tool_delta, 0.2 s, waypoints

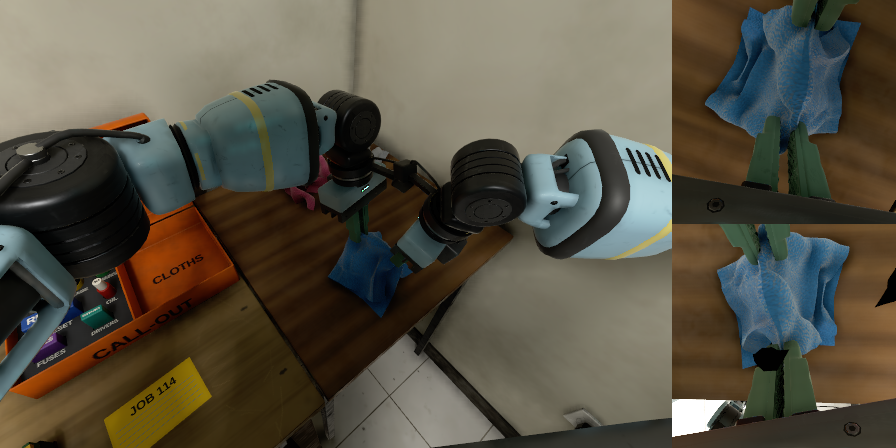R 106 409 287, -25 94 21, 64 0 77, 3. L 41 418 347, 13 98 -13, -69 0 -73, 9. Base. Head -6 49. Camera 1306, 0 75 66, 100 0 0

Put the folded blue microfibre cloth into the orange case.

R507500481500499501501 L504500480499501500498 B500500500
